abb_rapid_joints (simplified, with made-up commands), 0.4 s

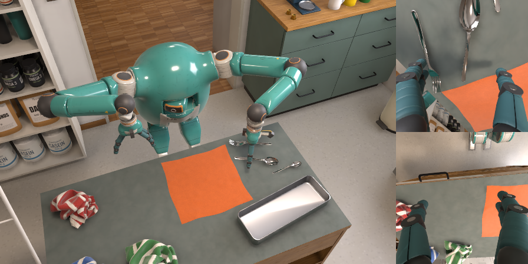R joints 119 95 -64 131 118 -98 -23, 360 -252 1006, 0 0 -100, 0 100 0, 126, tips 0 -75 146, 12 74 147, -12 74 147. L joints 119 78 -82 114 -76 86 34, 467 213 915, -1 0 -100, 89 -46 -1, 126, tips 0 75 146, 12 -73 147, -12 -73 147. Torso joints 385. Base. Camera 1274 -280 2101, -62 20 -76, 32 95 -1
T_ROB_R: MoveAbsJ [119.2,94.7,-63.5,130.9,118.0,-97.6,-23.0], v10, fine, tool0;
T_ROB_R: g_MoveTo 126.1;
T_ROB_R: Set_thumb [0.0,-74.9,145.6];
T_ROB_R: Set_index [11.5,73.6,146.7];
T_ROB_R: Set_middle [-11.5,73.6,146.7];
T_ROB_L: MoveAbsJ [118.7,77.8,-82.5,114.1,-76.4,85.5,34.2], v10, fine, tool0;
T_ROB_L: g_MoveTo 126.1;
T_ROB_L: Set_thumb [0.0,74.9,145.8];
T_ROB_L: Set_index [11.5,-73.3,146.7];
T_ROB_L: Set_middle [-11.5,-73.2,146.8];
Set_torso [384.9];
Set_base [0.0,0.0,0.0];

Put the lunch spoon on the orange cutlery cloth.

T_ROB_L: MoveAbsJ [118.4,77.3,-82.6,113.9,-76.7,85.2,34.3], v10, fine, tool0;
T_ROB_L: g_MoveTo 100.0;
T_ROB_L: Set_thumb [0.0,58.5,145.2];
T_ROB_L: Set_index [11.5,-54.7,146.9];
T_ROB_L: Set_middle [-11.5,-54.5,146.9];
Set_base [-0.1,0.3,0.0];
